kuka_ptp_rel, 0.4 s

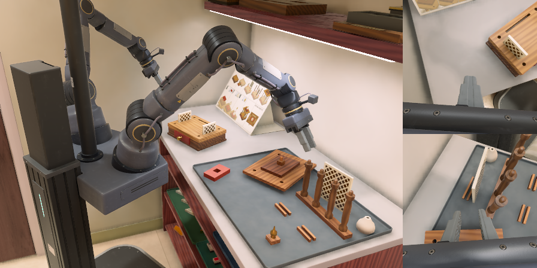R joints 38 30 15 86 110 -58 98, 463 -573 169, 2 -56 -83, -100 -4 1, 29. L joints 13 23 2 100 9 38 109, 528 245 187, 36 -36 -86, -76 -65 -4, 0. Torso joints 541. Base. Camera -566 -1025 707, 67 61 -42, 68 -73 1

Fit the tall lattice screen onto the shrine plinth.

R: PTP_REL {A1 3.91, A2 6.98, A3 -2.85, A4 -18.33, A5 5.92, A6 -6.95, A7 -3.05}
